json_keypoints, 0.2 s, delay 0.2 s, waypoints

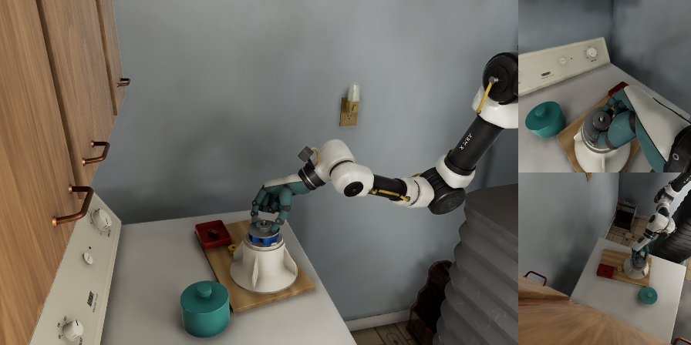R 477 -341 152, 48 33 -81, 58 -82 1, 26, tips 16 18 124, 15 76 125, 6 43 70, -10 40 61, -22 41 55. Base. Camera 693 428 634, -23 -88 -40, -97 26 0
{"arm": {"points": [419.6, -380.9, 249.4, 463.7, -322.1, 151.8, 490.5, -360.1, 152.1], "thumb": [15.7, 18.0, 124.1], "index": [15.0, 75.7, 125.2], "middle": [6.1, 43.3, 69.8], "ring": [-10.1, 40.5, 61.3], "little": [-21.9, 40.6, 54.5]}, "base": [0.0, 0.0, 0.000]}

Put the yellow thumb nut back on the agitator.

{"arm": {"points": [422.2, -395.0, 283.0, 458.2, -333.7, 183.6, 488.4, -369.3, 183.6], "thumb": [16.4, 17.9, 124.2], "index": [15.4, 75.8, 125.2], "middle": [6.1, 43.7, 73.5], "ring": [-10.0, 39.6, 65.6], "little": [-21.9, 40.6, 57.6]}, "base": [0.1, -0.7, 0.001]}
